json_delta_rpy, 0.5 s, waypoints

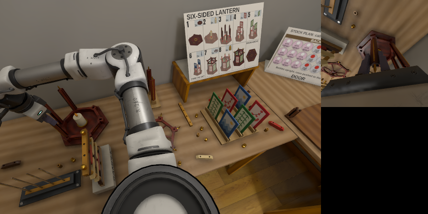R 565 437 181, 13 -6 -99, 41 91 0, 24. Base. Head 0 52. Camera 245 0 681, 62 0 -79, 0 -100 0

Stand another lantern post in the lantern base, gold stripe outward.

{"arm": {"position": {"x": 0.0, "y": 0.1, "z": -14.1}, "grip": 0.38}, "base": {"forward": -0.2, "left": -0.2, "turn_left": 0.0}, "head": {"pan": -0.1, "tilt": -0.1}}
